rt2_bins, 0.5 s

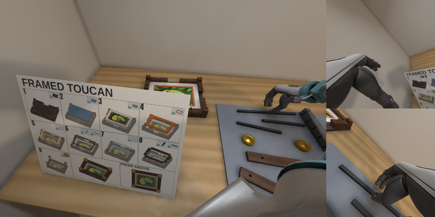R 295 -595 48, 1 0 -100, 85 -53 0, 21, tips 15 29 125, 24 65 125, 6 65 125. L 387 190 483, 31 0 -95, -95 0 -31, 96, tips 15 12 123, 21 -106 124, 4 -106 125. Base. Head -28 49. Camera 181 -37 457, 58 -31 -75, -47 -88 0

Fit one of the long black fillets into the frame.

0 128 128 118 128 128 128 199 128 128 128 128 128 128 128 128 128 128 128 128 128 128 128 0 128 128 128 128 128 128 128 128 128 128 128 128 128 128
